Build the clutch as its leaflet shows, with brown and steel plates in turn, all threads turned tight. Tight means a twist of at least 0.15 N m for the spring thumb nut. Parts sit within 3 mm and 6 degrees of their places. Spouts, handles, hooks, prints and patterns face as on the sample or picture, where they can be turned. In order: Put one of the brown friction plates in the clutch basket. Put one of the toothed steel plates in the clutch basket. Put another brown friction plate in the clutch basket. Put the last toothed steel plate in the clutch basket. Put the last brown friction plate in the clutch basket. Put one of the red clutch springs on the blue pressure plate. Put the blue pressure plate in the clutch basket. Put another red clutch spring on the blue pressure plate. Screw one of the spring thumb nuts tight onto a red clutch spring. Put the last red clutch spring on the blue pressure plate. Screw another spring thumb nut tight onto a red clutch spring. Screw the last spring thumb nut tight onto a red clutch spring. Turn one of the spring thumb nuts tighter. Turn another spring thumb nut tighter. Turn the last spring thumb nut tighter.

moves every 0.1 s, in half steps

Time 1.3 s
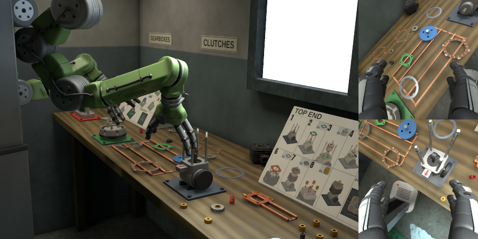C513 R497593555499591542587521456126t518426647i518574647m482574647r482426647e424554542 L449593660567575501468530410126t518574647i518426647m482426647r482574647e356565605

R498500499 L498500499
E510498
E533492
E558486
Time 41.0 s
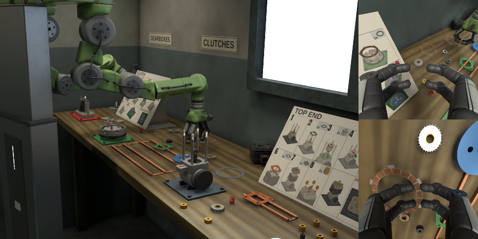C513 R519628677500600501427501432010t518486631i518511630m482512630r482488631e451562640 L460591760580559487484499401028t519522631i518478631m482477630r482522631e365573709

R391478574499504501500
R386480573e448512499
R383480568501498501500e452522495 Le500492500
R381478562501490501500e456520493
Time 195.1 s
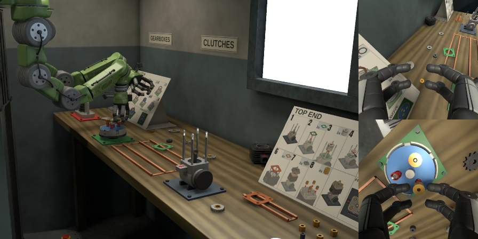C513 R433619720500600500508500600029t519478630i518523631m482521631r482479631e383581666 L462590760569558457447500415028t519522631i518478630m482478631r482521630e355575749

hold
hold
R513500505t500505500i500495500m500495500r500505500
R525500514500496500500i500495500
R525498523500476500500i500495500m500495500r500505500
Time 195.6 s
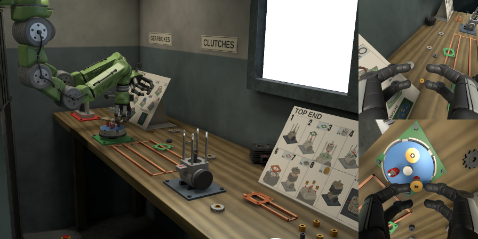C513 R436619721499600500507500600022t519480631i518518631m482518631r482482631e385580668 L462590760569558457447500415028t519522631i518478630m482478631r482521630e355575749

R516498527500452498500t500499500i500495500m500495500r500505500
R506498524500440498500i500495500m500495500r500505500
R498498518500438500500i500495500m500495500r500505500
R494498515502436500500i500495500m500495500r500505500
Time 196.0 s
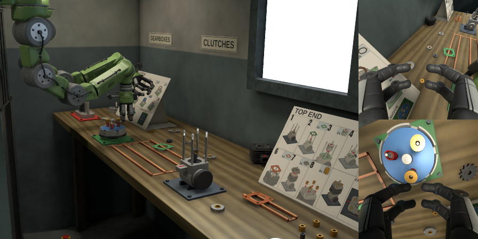C513 R438619726500600499469501595017t519480631i518513631m482512631r482488631e387578672 L462590760569558457447500415028t519522631i518478630m482478631r482521630e355575749

R488498516502438500500i500495500m500495500r500505500
R469500525500440498500i500495500m500495500r500505500
R451500533500446498500i500495500m500495500r500505500
R452502521500462500500t500506498i500497498m500497498r500504498
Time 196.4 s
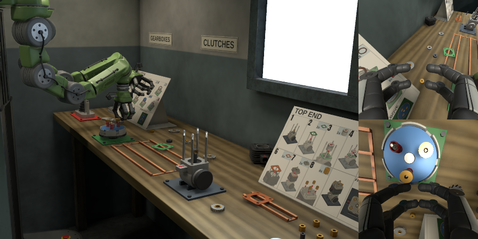C513 R434619731500600500435500576012t519480631i518508631m482508631r482493631e385577674 L462590760569558457447500415028t519522631i518478630m482478631r482521630e355575749

R467500500t500514494i500488491m500487491r500513491
R499500479500510500500t500508500i500498500m500497499r500502499
R522500468502532500500t500506501m500498501
R531500456500544500500t500504502
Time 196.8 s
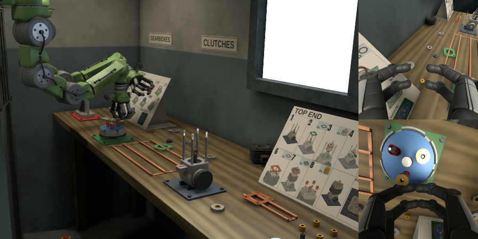C513 R432620731500600500433500574000t519489630i518503629m482506631r482494631e384577672 L462590761569558457447500415028t519522631i518478630m482478631r482521630e355575749

R529500449500546500500t500505501
R524502444500546500500t500505500m500498499
R519502441500546500500t500506496i500490494m500489493r500511493e498504473 Le504502501
R511502439500544500500t500512490i500478483m500477483r500523483
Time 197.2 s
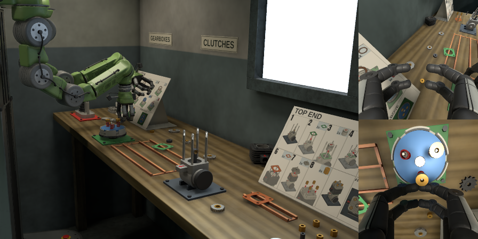C513 R438619721500600500459500591000t519495630i518507632m482506631r482494631e386578668 L462590760569558457447500415028t519522631i518478630m482478631r482521630e355575749

R504504443500540500500t500518484i500469471m500470472r500531472
R505502472500520500500i500470473
R507502506500494500500m500471473r500529473
R497500547500464500500i500471474m500471474r500529474
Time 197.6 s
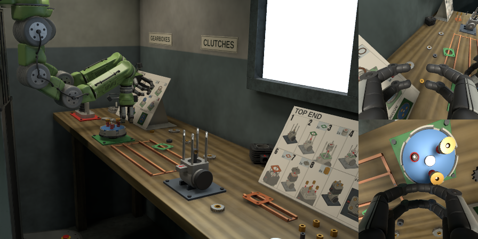C513 R440620716500600500472500596000t519495629i518505630m482505630r482495630e386579666 L462590760569558457447500415028t519522631i518478630m482478631r482521630e355575749

R482500574500444500500
R458498580500432498500
R440498570500432498500t500514488i500475479m500475479r500525479
R444498536502452500500t500510491i500480485m500480484r500520484
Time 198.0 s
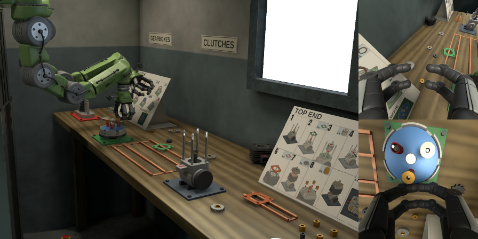C513 R433620731500600499434501575000t519495629i518505630m482505630r482495630e385576673 L462590760569558457447500415028t519522631i518478630m482478631r482521630e355575749

R465498502502480500500t500506494i500486490m500486489r500514489
R499498479502510500500t499501497i500492494m500492494r500508494
R523502464500532500500t500497500i500499499m500499498r500501498
R534504453500544500500t500497501i500500499m500499499r500500499
